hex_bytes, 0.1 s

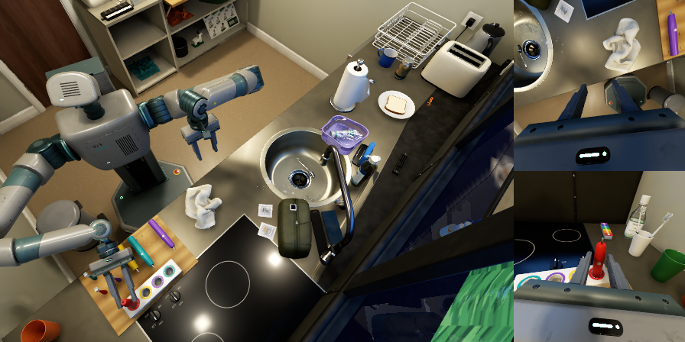R -397 1065 65, 41 34 -85, -90 0 -43, 37. L -158 947 592, 6 100 -7, -81 0 -58, 60. Base. Camera 2065, 4 88 48, 100 -4 0

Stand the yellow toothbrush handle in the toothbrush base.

8097FC7E57FA7D47F7B65800800800800800800888800800800
